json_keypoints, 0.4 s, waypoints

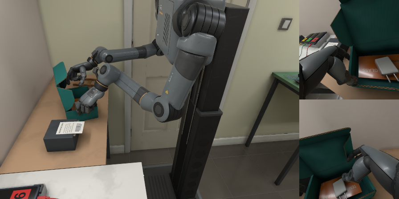R 531 -198 127, 22 67 -71, 95 -31 0, 25, tips 17 18 124, 26 74 125, 6 44 75, -13 40 67. L 458 -40 62, 12 -22 -97, -74 -67 6, 38, tips 17 -9 124, 27 -84 125, 6 -44 75, -13 -40 67. Base. Camera 328 766 626, -18 -83 -53, -98 17 6
{"right": {"points": [503.8, -279.2, 211.2, 509.3, -191.4, 126.5, 551.9, -205.5, 126.5], "thumb": [16.9, 17.7, 123.5], "index": [26.0, 74.2, 124.6], "middle": [5.6, 43.8, 74.8], "ring": [-13.1, 40.3, 66.7]}, "left": {"points": [443.5, -12.8, 178.0, 436.8, -59.1, 63.7, 480.1, -19.9, 60.2], "thumb": [17.3, -8.9, 123.9], "index": [26.9, -83.9, 125.0], "middle": [5.6, -43.8, 74.5], "ring": [-13.1, -40.1, 66.6]}, "base": [0.0, 0.0, 0.000]}

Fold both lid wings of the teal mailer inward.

{"right": {"points": [503.7, -279.5, 211.3, 509.3, -191.8, 126.5, 551.6, -205.8, 126.6], "thumb": [17.1, 16.8, 123.5], "index": [25.5, 72.9, 125.2], "middle": [5.6, 43.4, 74.4], "ring": [-13.1, 40.3, 66.8]}, "left": {"points": [443.1, -12.6, 178.3, 436.1, -59.0, 64.0, 480.1, -19.7, 60.6], "thumb": [15.0, -8.1, 123.8], "index": [26.8, -83.8, 125.0], "middle": [5.6, -43.8, 74.7], "ring": [-13.1, -40.2, 66.4]}, "base": [0.2, 0.0, 0.000]}
